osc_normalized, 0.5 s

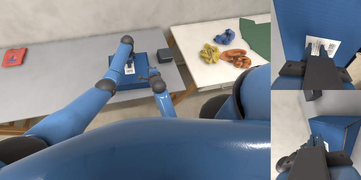R 490 -193 997, 85 -6 -53, -53 4 -85, 13. L 610 -71 930, 3 -1 -100, -100 7 -3, 29. Base. Camera 86 -12 1629, 39 -8 -92, -20 -98 0

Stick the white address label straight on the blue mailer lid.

[0.000, 0.000, 0.000, 0.000, 0.000, 0.000, 0.71, -0.021, 0.058, -0.001, 0.009, -0.028, 0.000, 0.37, 0.000, 0.000, 0.000]
